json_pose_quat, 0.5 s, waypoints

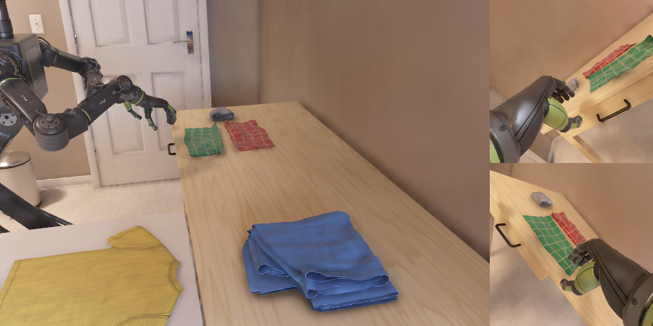R 539 -164 912, 19 8 -98, 89 41 21, 46, tips 15 17 124, 21 77 125, 4 77 126, -13 77 121, -28 80 109. L 472 144 868, 57 1 -82, -82 0 -57, 46, tips 15 -16 124, 21 -77 125, 4 -78 125, -13 -77 122, -28 -80 109. Base. Camera 529 -1704 1423, 19 89 -41, 98 -21 -2
{"right": {"position": [0.539, -0.164, 0.912], "rotation": [0.060, 0.536, 0.837, 0.088], "gripper": 0.046, "thumb": [0.015, 0.017, 0.124], "index": [0.021, 0.077, 0.125], "middle": [0.004, 0.077, 0.126], "ring": [-0.013, 0.077, 0.121], "little": [-0.028, 0.080, 0.109]}, "left": {"position": [0.472, 0.144, 0.868], "rotation": [0.214, -0.677, 0.674, -0.206], "gripper": 0.046, "thumb": [0.015, -0.016, 0.124], "index": [0.021, -0.077, 0.125], "middle": [0.004, -0.078, 0.125], "ring": [-0.013, -0.077, 0.122], "little": [-0.028, -0.080, 0.109]}, "base": [0.000, 0.000, 0.000]}

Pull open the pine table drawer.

{"right": {"position": [0.540, -0.164, 0.911], "middle": [0.004, 0.078, 0.126]}, "left": {"position": [0.479, 0.115, 0.793], "rotation": [0.317, -0.634, 0.636, -0.306], "gripper": 0.029, "thumb": [0.015, -0.025, 0.124], "index": [0.021, -0.068, 0.125], "middle": [0.004, -0.070, 0.125], "ring": [-0.013, -0.069, 0.122], "little": [-0.028, -0.071, 0.109]}}
